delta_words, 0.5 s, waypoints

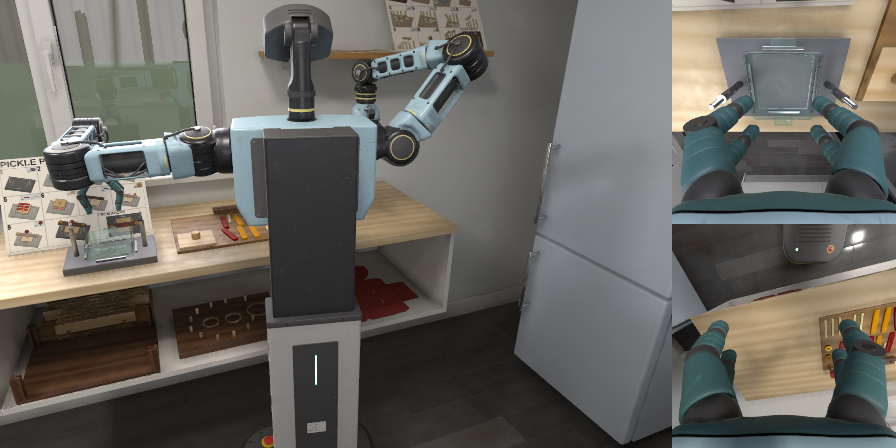R 89 339 1438, 0 100 0, -99 0 -17, 112, tips 19 -66 131, 19 66 131, -19 66 131, -19 -66 131. L -674 487 1304, 0 100 1, 93 0 37, 61, tips 19 37 131, 19 -40 131, -19 -37 131, -19 40 131. Base. Camera 656, 0 38 92, 100 -1 0

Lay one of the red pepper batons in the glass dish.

R right 0 tipaway 0 L right 0 close 33t500485500i500518500m500515500r500482500 B500500500
